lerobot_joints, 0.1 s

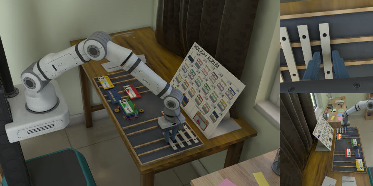R joints 43 50 76 0 54 -133, 537 -446 34, 0 0 -100, -100 1 0, 22. Torso joints 396. Camera -32 -1389 1112, 32 73 -60, 92 -40 1
{"j1.pos": 43.1, "j2.pos": 50.2, "j3.pos": 75.6, "j4.pos": 0.0, "j5.pos": 54.4, "j6.pos": -132.7, "grip.pos": 20, "t1.pos": 395.8}

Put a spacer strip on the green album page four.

{"j1.pos": 43.1, "j2.pos": 50.4, "j3.pos": 75.7, "j4.pos": 0.0, "j5.pos": 53.9, "j6.pos": -132.7, "grip.pos": 20, "t1.pos": 395.8}
